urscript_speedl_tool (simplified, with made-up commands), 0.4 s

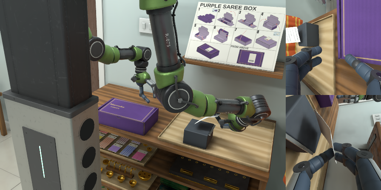R 342 558 1053, -41 27 87, -11 -96 25, 0, tips 0 -5 144, 12 6 146, -12 7 146. L 60 580 1276, 43 71 -56, -59 69 41, 45, tips 0 32 145, 12 -31 147, -12 -30 147. Base. Camera 715, 1 41 91, 100 -3 0

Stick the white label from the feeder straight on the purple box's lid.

right: speedl(in_tool([0.048, 0.054, 0.168, 0.38, -0.69, 0.38]), a=5)
right: rq_move(255)
right: set_thumb([0.000, 0.000, 0.000])
right: set_index([0.000, 0.000, 0.000])
right: set_middle([0.000, 0.000, 0.000])
left: speedl(in_tool([0.000, 0.001, -0.001, 0.00, 0.00, 0.00]), a=5)
left: rq_move(164)
left: set_thumb([0.000, 0.000, 0.000])
left: set_index([0.000, 0.000, 0.000])
left: set_middle([0.000, 0.000, 0.000])
set_base([0.000, 0.000, 0.000])
